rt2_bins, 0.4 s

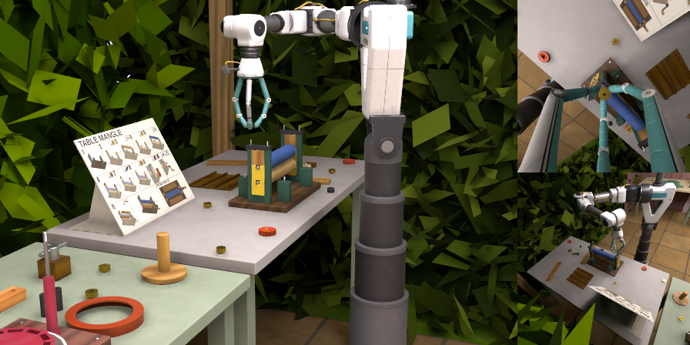R 365 -281 263, 1 -2 -100, -8 -100 1, 19, tips 0 -14 200, 15 9 200, -14 8 199. Base. Camera 300 1874 634, 2 -97 -24, -100 -2 -1

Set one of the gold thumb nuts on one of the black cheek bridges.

0 127 129 116 132 128 128 248 128 128 128 128 128 128 128 128 128 128 128 128
